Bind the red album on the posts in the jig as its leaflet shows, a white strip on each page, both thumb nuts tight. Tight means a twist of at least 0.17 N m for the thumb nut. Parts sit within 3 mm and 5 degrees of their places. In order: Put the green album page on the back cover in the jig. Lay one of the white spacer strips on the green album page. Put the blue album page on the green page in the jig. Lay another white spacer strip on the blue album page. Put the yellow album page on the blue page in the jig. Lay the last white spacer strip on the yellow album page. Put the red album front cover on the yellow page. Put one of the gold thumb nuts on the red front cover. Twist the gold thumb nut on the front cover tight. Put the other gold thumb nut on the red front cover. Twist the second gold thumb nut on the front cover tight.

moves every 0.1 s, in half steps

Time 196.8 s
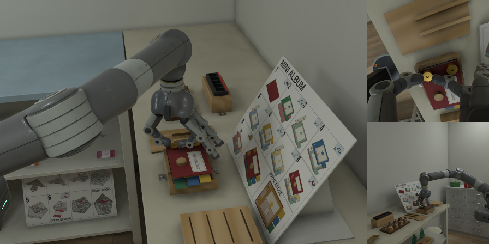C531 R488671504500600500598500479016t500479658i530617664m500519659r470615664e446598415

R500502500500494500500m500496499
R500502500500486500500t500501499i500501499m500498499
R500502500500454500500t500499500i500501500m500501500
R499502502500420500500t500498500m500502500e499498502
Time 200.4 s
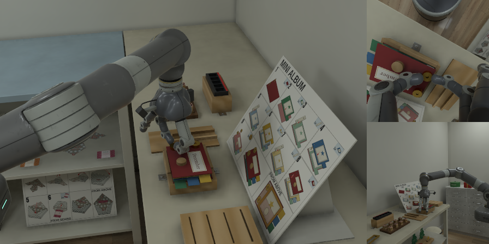C531 R488671505500600500454500589016t500478658i530617663m500518660r470620661e445595416

R500502500500594500500i500498502r500499500e503504499
R500502500500596500500r500499501
R500502500500596500500i500498501m500495498r500497502e503506499
R500502500500596500500i500500499
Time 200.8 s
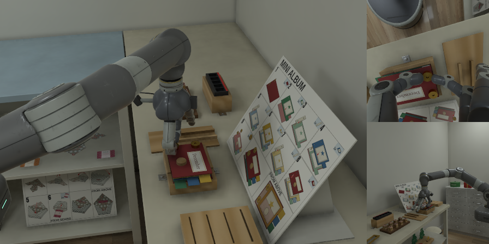C531 R488671505500600499525500597016t500478658i530615665m500518660r470616664e446596416

R501502498502596501500i500500499r500498501
R501502498502596501500i500499500r500499501e503506497
R501502498500596500500i500499501
R501502498500596500500e503506497
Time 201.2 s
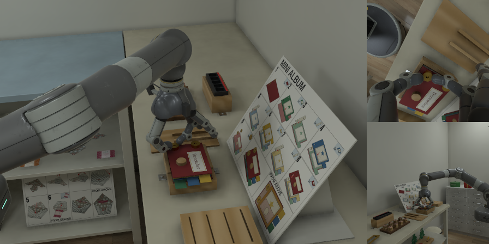C531 R488671505500600500584500555016t500478658i530615665m500518660r470615665e446596416

R501502498500596500500
R501502498502596501500t500503498i500499501e503508497
R500502500500594500500
R498502499500570500500
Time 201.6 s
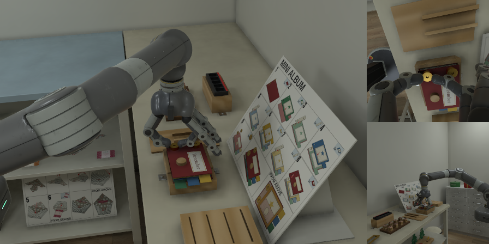C531 R488672504500600500599500487016t500478658i530614665m500518660r470614665e446597415

R498502499500532500500m500495499
hold
hold
R500502500500494500500t500502499m500497499
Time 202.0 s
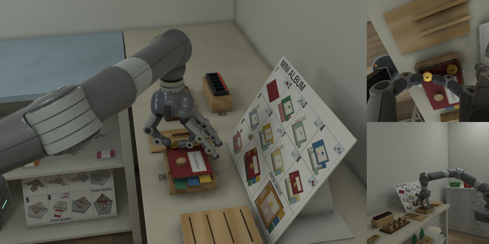C531 R488672504500600500598500479016t500478658i530614666m500518660r470614665e446597415

R500502500500484500500t500501500m500499500e503508497
R500502500500452500500t500499500m500501500
R500502500500418500500t500497500m500503500
R499502502500404500500t500496500m500504500e500498500
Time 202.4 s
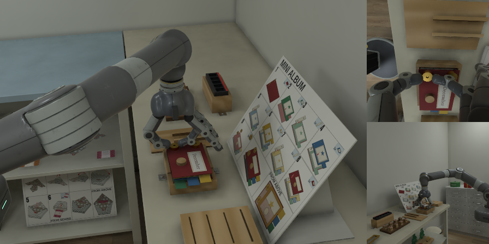C531 R488672504500600500597500523019t500477658i530614666m500520660r470614665e446597415

R499500502500402500500
R500500500500404500500e500500500
R497498501500404500500i500505496m500501500r500505496
R498500499500404500500i500508494m500501500r500507494e499498502
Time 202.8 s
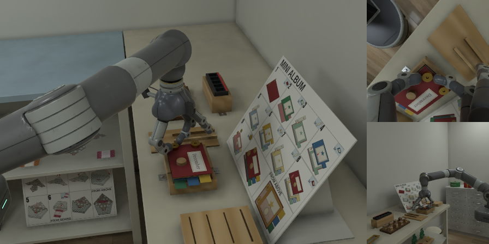C531 R488672505500600500556500583024t500474657i530616664m500522660r470616664e446596415

R500500500500404500500i500509493r500508493
R500500500500406500500i500506495r500506495e499500502
R500498500500406500500t500501500r500504497
R498500499500404500500i500502498e499498502
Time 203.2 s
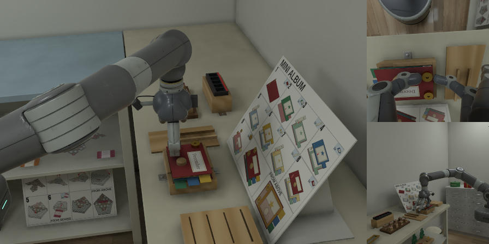C531 R488672505500600500486500599025t500474657i530623658m500523660r470624657e446596415

R498500499498404499500r500501499
R500500500498404499500e500498500
R500498500500406500500
R499500497500406500500e499500497
